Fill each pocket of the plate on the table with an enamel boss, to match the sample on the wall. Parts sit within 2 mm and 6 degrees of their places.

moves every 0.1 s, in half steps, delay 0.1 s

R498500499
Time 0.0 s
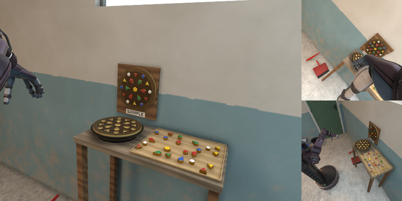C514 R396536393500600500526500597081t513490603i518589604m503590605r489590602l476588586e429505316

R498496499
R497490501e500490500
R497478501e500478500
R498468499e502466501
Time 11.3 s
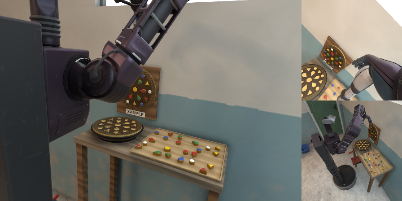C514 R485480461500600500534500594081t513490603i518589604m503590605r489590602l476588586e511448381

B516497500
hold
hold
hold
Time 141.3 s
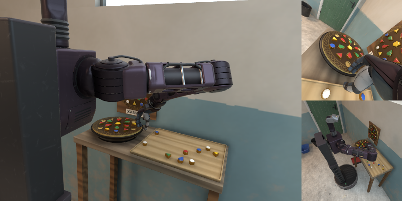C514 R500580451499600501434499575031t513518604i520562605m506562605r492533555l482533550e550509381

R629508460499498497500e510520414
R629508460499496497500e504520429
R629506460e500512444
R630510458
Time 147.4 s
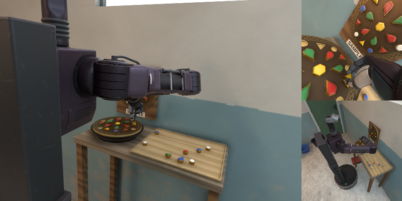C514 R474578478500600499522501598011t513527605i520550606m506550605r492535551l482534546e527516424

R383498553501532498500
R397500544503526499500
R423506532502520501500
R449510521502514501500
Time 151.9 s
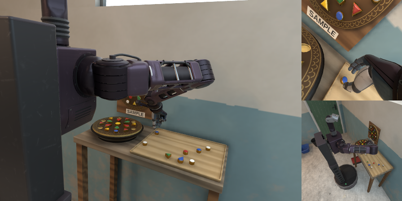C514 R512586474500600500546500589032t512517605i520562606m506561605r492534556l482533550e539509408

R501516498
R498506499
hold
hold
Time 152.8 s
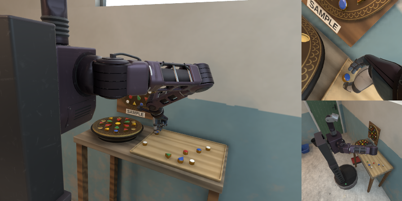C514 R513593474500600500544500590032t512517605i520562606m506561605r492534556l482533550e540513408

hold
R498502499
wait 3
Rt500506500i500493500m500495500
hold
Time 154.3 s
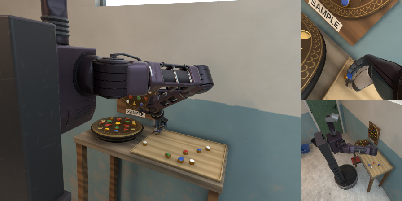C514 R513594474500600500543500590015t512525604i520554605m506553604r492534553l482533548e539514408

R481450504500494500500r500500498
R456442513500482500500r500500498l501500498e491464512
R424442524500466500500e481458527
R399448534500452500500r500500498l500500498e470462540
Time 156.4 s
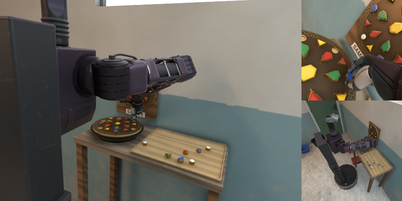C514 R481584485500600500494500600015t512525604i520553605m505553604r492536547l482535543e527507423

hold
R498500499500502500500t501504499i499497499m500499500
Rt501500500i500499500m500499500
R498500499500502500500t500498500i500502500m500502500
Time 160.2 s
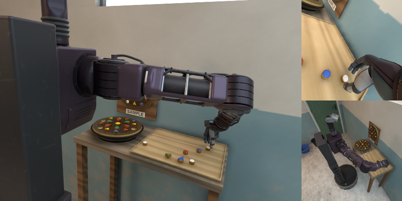C514 R571589440500600500494500600032t512517604i520562605m505561605r492534555l483533550e550516362

R497522501
R497522501
R498514499
R496506499
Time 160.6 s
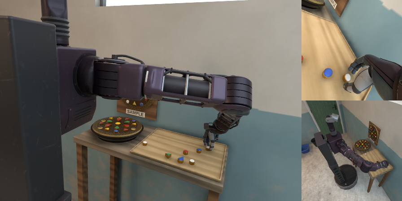C514 R571593440500600500494500600032t512517604i520562605m505561605r492534555l483533550e550517364

hold
hold
hold
Rt501510500i499495500m500495500
hold
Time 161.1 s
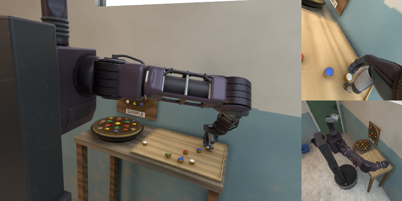C514 R571594440500600500494500600029t512519604i520561605m505560605r492534555l483533550e550517364

Rt500504500i500495500m500495500
Rt500503500i500495500m500495500
Rt500502500i500495500m500495500
Rt500503499i500498499m500499499
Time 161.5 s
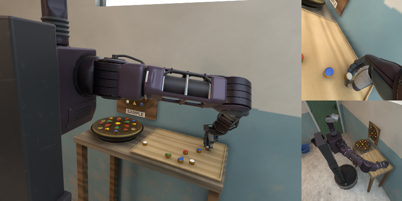C514 R571594440500600500494500600018t513524604i520555606m505554605r492534555l483533550e550517364

Rt500507498i499497499m500498499r500500498l500500498
Rt501511496i499496498m500497498
R497488501t501510497r500500497
R496470500t501510497i499494498m500495498l501500498
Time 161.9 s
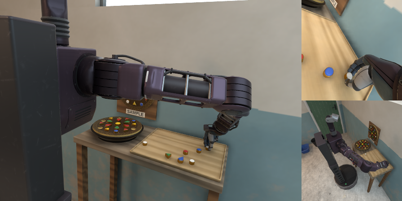C514 R571593440500600500494500600015t513527604i520555605m505554605r492534553l482533548e550517364

R476458506r500500498
R444460512500498500500r500500498l501500498
R410468521m500495498r500500498l500500498e501482487
R387472527t501511497i499493498m500494498r500500498l500500498e501484496
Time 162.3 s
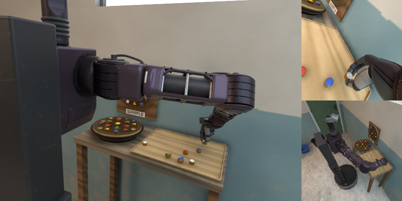C514 R561586442500600500493500600015t513527604i520555605m505554605r492534551l483533546e550514361

R375474529r500500498l500500498e503488510
R372478530r500500498e502492522
R372480532m500495498r500501498l500501499e502492539
R372482532
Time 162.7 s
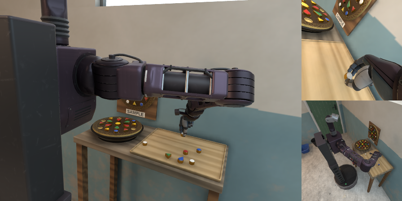C514 R535581449500600500493500600015t513526604i520554605m505553605r492534549l482533544e551512365

R372484532
R370488531
R370490531
R372492532500498500500r499501499l500501499e479502603
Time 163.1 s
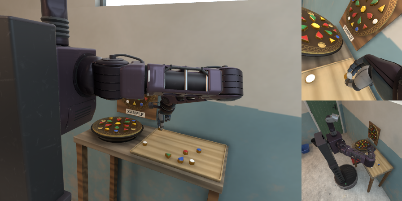C514 R509578455500600500493500600015t513526604i520554605m505553605r492534548l482534544e549513382

R380494528
R391498526
R413504520501500503500
R439510513
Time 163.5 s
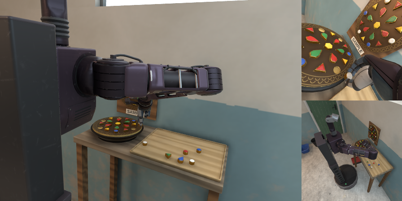C514 R487578461500600500492500600015t513526604i520554605m505553605r491535547l482535543e543515401

R466514506
R484514502
R496512500e495500507
Re499494502
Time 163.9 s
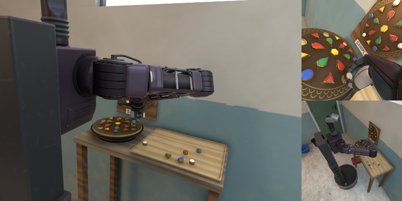C514 R482581462500600500492500600015t513526604i520554605m505553605r491535547l482535543e541517406

hold
hold
R498500499
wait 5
R499500497
hold
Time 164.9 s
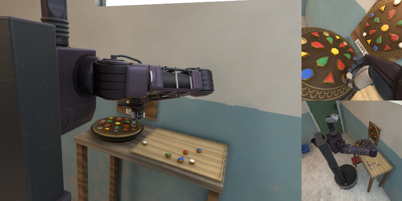C514 R483581462499600500492500600015t513526604i520554605m505553605r491535547l482535543e541516406

hold
hold
R498506499
R497512497
R497514497i500494499r500501500
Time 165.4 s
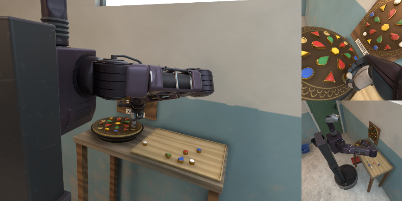C514 R483583462499600500492500600015t513526604i520554605m505553605r491535547l482535543e541517406

R498510499501502498500
hold
R498502499
hold
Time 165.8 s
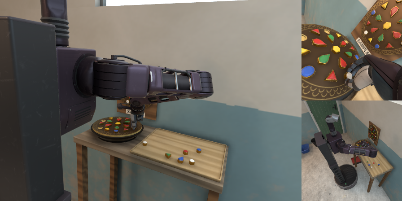C514 R483584461500600501493499600014t513527604i520554605m505553605r491536547l482535543e540519406

hold
R498502499498498499500t500506498i499497499m500497499
Rt500499500i500499500m500499500
R498502499500498500500t500498500i500502500m500502500
R498498499500498500500t500496500i500505500m500504500
R501484496t500493500i500508500m500508500r500500501l500500501
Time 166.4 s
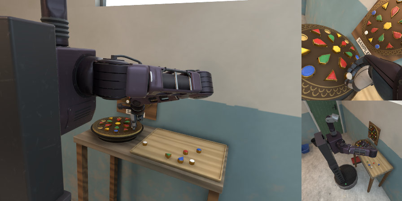C514 R483584461500600500492500600017t513525604i520555605m505554605r491536547l482535543e540518406

R511468489500502500500t500493500r500499504l501498502
R535470471500500500500i500503500r500499503l500499504
R561482449500496500500m500501500r500499505l500499503
R583494429500494500500r500500503
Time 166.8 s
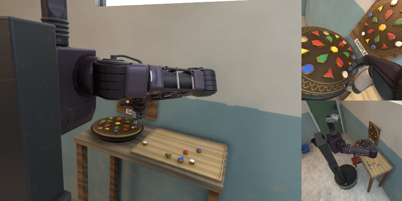C514 R486580459500600500492500600031t512518604i520562605m505561605r491535550l482533545e543515401

R596500419500494500500l500500501e538488352
R602504415500492500500r500500502l500500501e523490342
R602506415498492499500
R602510415498492499500l501500501
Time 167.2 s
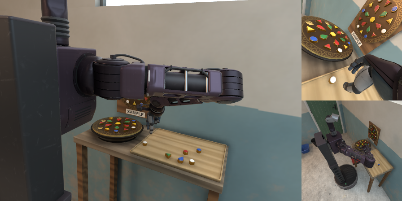C514 R508580441500600500486500599032t512517604i520562605m505561605r492535554l481533547e551513363

R602512415500492500500l501500501
R603514418500492500500r500499501l501500501
R600518419499492497500l500500501
R591522426499492497500l500500501
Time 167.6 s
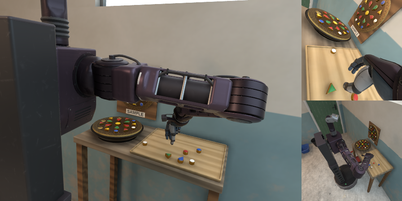C514 R527582425499600501482499598032t512517604i520562605m505561605r492534555l482533548e546516341

R576522437l500500501e473510449
R556522455498496499500
R534522474
R515518489
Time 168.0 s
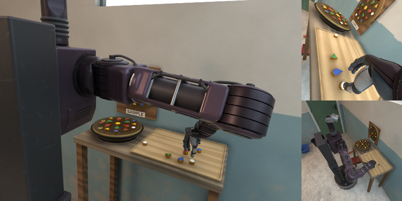C514 R543586411500600500478500598032t512517604i520562605m505561605r492534555l482533550e540517329

R505514498
R497508501500498500500
hold
hold
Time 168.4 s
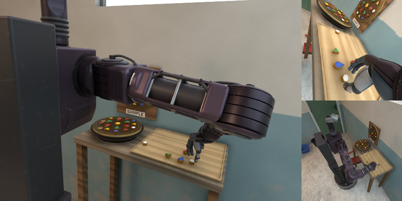C514 R546590410500600500477500597032t512517604i520562605m505561605r492534555l482533550e540517329

hold
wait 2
R499498504
hold
hold
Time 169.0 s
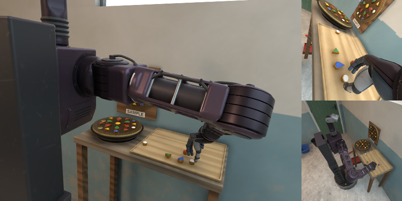C514 R546589410500600500477500597032t512517604i520562605m505561605r492534555l482533550e541517330

hold
R497512501500498500500t500502500i499499500m500499500
R497524501500496500500t501507499i499497499m500497499r500500499l500500499
R497524501t500501500i500499500m500499500r500501500l500500501
R497514501t500505500i500497500m500497500r500500499l500500499e506494511
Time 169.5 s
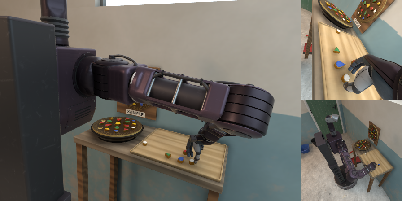C514 R546593410500600500475500597027t513521604i520560605m505560605r492534555l482533549e542517332

R497506501t500500501i500500501m500500501r500500501l500500501e505492508
Rt500506499i500497499m500497499r500500499l501500499
Rt500497500i500501500m500501500r500500501l501500501
hold
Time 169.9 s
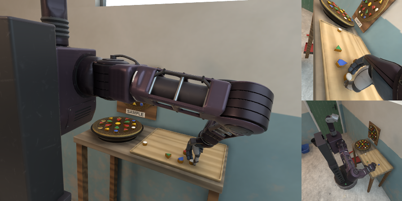C514 R546594410500600500475500597024t513522604i520559605m505559605r492534555l482533550e542516333

Rl500500501
Rt500503500i500496500m500496500
hold
Ri500496500m500496500
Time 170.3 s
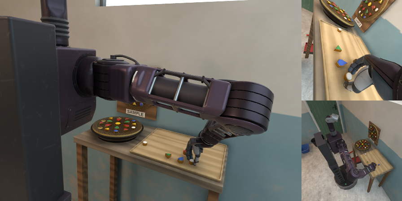C514 R546594410500600500475500597024t513521604i520558605m505557605r492534556l482533550e542516333

Rt500503500i500496500m500496500
Ri500496500m500496500
Rt500500501
Rt500502500i500499500m500500499r500500499l500500499
Rt501508498i499498499m500499499r500500497l500500498
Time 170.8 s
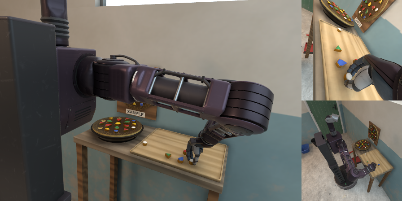C514 R546594410500600500475500597017t513523605i520553605m505552605r492534556l482533550e542516333

R497490501t501510497i499498499m500498499
R497472503t501510497i499495499m500495499l501500498
R481462516i499493499r500500498l501501498
R459462540500502500500t500508498i499493498r500500498
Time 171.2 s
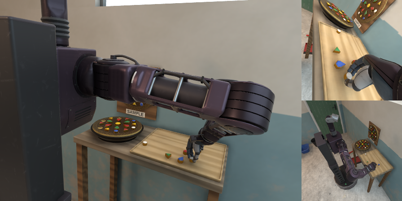C514 R544589411500600500475500597015t513526604i520554606m506552605r492534553l482533548e542516331

R435470563500504500500r500500498l500500498
R416476579500504500500t500509498r500500498l500500498
R402478582500504500500t501511497r500500498
R396480580500506500500t501512497m499495498r500500498l500500498
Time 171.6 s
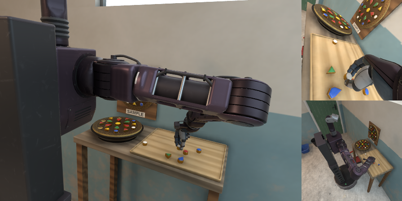C514 R531584424500600500477500597015t513525604i520553605m506552605r492534551l482534545e545515339

R394482574500508500500t501513496r500500498
R391484571i499494498r500501498l500501498e519496623
R386484567502506501500e509494632
R386484561502508501500
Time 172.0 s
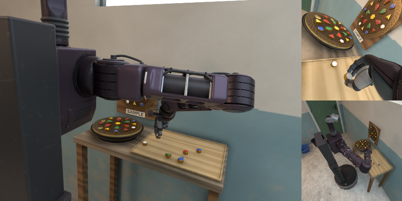C514 R507581441501600500481500598014t513526604i519554605m505552605r492534548l482534543e551515368

R380486554500508500500
R378490549500506500500r500501499
R376490544502506501500
R376492537502506501500e434516637
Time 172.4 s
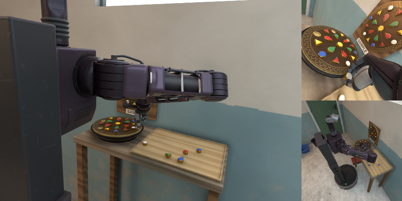C514 R482578452500600500486500599014t513526604i519554605m505552605r492535547l482535543e544518399

R374494532500506500500e417510635
R371494527500504500500e399482632
R377498519500504500500e389460620
R390502513500504500500e383448601
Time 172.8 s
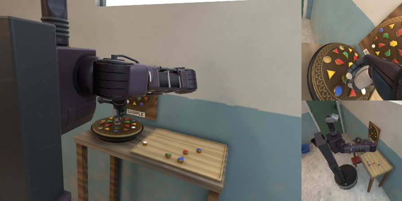C514 R459577457500600500490500599014t513526604i519554605m505552605r492535547l482535543e530518420

R413508509500504500500e397454571
R440510505e422466545
R466514500e456484524
R486514499
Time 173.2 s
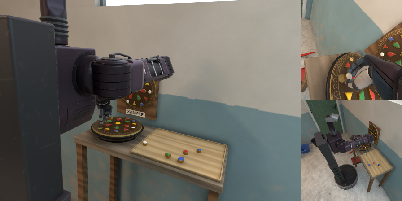C514 R443579459501600500492500600014t513526604i519554605m505552605r492535547l482535543e509509436

R496512499
hold
hold
R498500499
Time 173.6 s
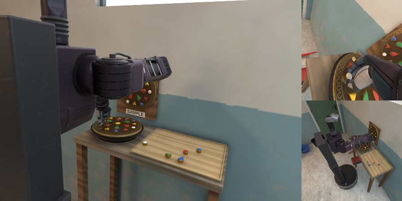C514 R442582459500600500492500600014t513526604i519554605m505552605r492535547l482535543e507510438

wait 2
Rt500511496m500494497r499501500
R498500499500502500500
hold
R498502499500500500500
R498508499500498500500t500508498i500496499m500497499
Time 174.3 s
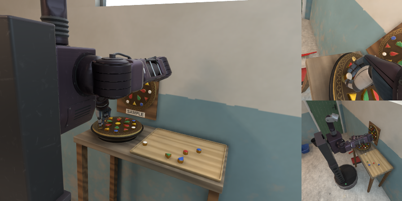C514 R442582459500600500493500600014t512525604i519553605m505551604r491536547l482535543e507510438

R498514499
R498512499
R498508499
hold
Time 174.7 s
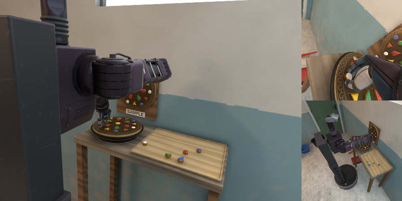C514 R442584459500600500492500600015t512525604i520553605m505551604r491536547l482535543e507512438

Rt500511497i499495499m500496498
Rm500495498
Rt501513497
hold
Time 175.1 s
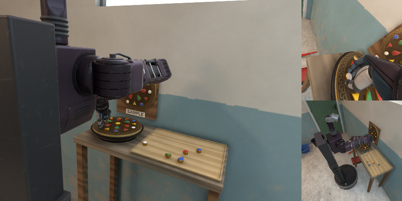C514 R442584459500600500492500600015t512525604i520553605m505551604r491536547l482535543e507512438

R498502499i499495498
Ri499494498
hold
hold
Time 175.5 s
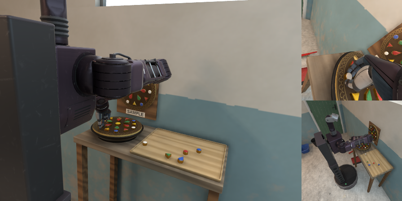C514 R442584459500600500492500600014t512525604i520553605m505551605r491536547l482535543e507512438

R498502499500498500500t500506498i500497499m500497499
Rt500501500i499500500m500499500
R498502499500498500500t500498500i500502500m500502500
R498498499t500496500i500504500m500504500
R503484499t500493500i500508500m500509500r500500501l500500501
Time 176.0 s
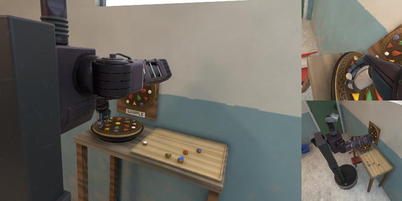C514 R442584459500600500491500600017t512524604i520554605m505553605r491536547l482535543e507512438

R512470496t500493500m500508500r500500503l501498502e509468493
R540472490501502498500t500496500i500504500r500499504l500499504e535456481
R574482482r500498506l500499503e565464461
R604492476e591474437
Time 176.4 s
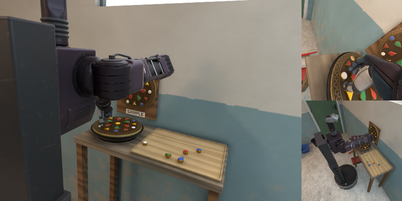C514 R446580458500600500491500600031t512517604i520561605m505561605r491536550l482533545e510507436

R618498473l500500501e606484415
R622498473r500500502l501500501e616504389
R625500471500500500500l501500501e615522365
R625504471l501500501e603534347
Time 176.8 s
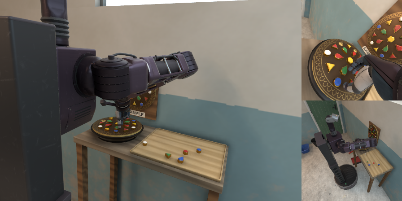C514 R473579452500600500491500600032t512517604i520561605m505561605r491534555l482533547e537505411

R624506473l500500501e578532344
R624506473l500500501e557528342
R624504473500500500500l500500501e537524349
R627508472l500500501e519520364
